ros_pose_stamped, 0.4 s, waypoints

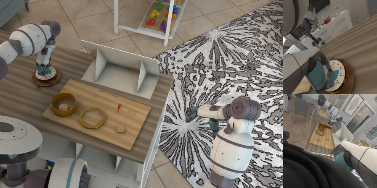R 418 -699 1083, 0 1 -100, 64 77 1, 119, tips 21 -14 152, 30 130 154, 6 130 154. L 853 116 901, -5 -1 -100, 99 -10 -5, 4, tips 24 -40 133, 27 -73 136, 9 -56 79. Base. Camera -320 -405 2143, 65 -2 -76, 4 -100 6
right_pose: {position: {x: 0.4178, y: -0.6987, z: 1.0826}, orientation: {x: -0.341, y: -0.940, z: -0.004, w: 0.002}}
right_gripper: {position: 0.1190}
right_thumb: {thumb_x: 0.0214, thumb_y: -0.0137, thumb_z: 0.1519}
right_index: {index_x: 0.0299, index_y: 0.1297, index_z: 0.1536}
right_middle: {middle_x: 0.0058, middle_y: 0.1303, middle_z: 0.1545}
left_pose: {position: {x: 0.8530, y: 0.1155, z: 0.9008}, orientation: {x: -0.740, y: -0.672, z: 0.022, w: 0.015}}
left_gripper: {position: 0.0037}
left_thumb: {thumb_x: 0.0241, thumb_y: -0.0401, thumb_z: 0.1332}
left_index: {index_x: 0.0273, index_y: -0.0725, index_z: 0.1360}
left_middle: {middle_x: 0.0089, middle_y: -0.0560, middle_z: 0.0785}
base: {forward: 0.0000, left: 0.0000, turn_left: 0.000}

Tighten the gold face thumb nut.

right_pose: {position: {x: 0.4177, y: -0.6981, z: 1.0832}, orientation: {x: -0.341, y: -0.940, z: -0.005, w: 0.001}}
right_thumb: {thumb_x: 0.0212, thumb_y: -0.0135, thumb_z: 0.1519}
right_index: {index_x: 0.0300, index_y: 0.1295, index_z: 0.1536}
right_middle: {middle_x: 0.0057, middle_y: 0.1302, middle_z: 0.1545}
left_pose: {position: {x: 0.8521, y: 0.1154, z: 0.9008}, orientation: {x: -0.782, y: -0.623, z: 0.020, w: 0.021}}
left_gripper: {position: 0.0081}
left_thumb: {thumb_x: 0.0241, thumb_y: -0.0366, thumb_z: 0.1332}
left_index: {index_x: 0.0262, index_y: -0.0771, index_z: 0.1359}
left_middle: {middle_x: 0.0089, middle_y: -0.0550, middle_z: 0.0805}
base: {forward: -0.0001, left: 0.0001, turn_left: 0.000}
